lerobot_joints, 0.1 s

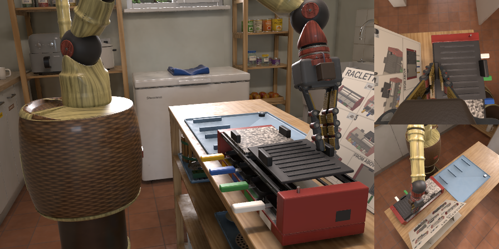R joints 42 33 26 66 -22 44 65, 553 -567 150, -1 -34 -94, -100 4 -1, 12. Torso joints 255. Camera 113 -1204 408, 20 94 -28, 97 -22 -4
{"j1.pos": 42.1, "j2.pos": 33.0, "j3.pos": 25.5, "j4.pos": 65.8, "j5.pos": -21.6, "j6.pos": 44.2, "j7.pos": 64.6, "grip.pos": 9, "t1.pos": 255.1}

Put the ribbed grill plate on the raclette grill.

{"j1.pos": 42.1, "j2.pos": 33.7, "j3.pos": 25.7, "j4.pos": 65.5, "j5.pos": -21.8, "j6.pos": 43.9, "j7.pos": 64.6, "grip.pos": 0, "t1.pos": 255.3}
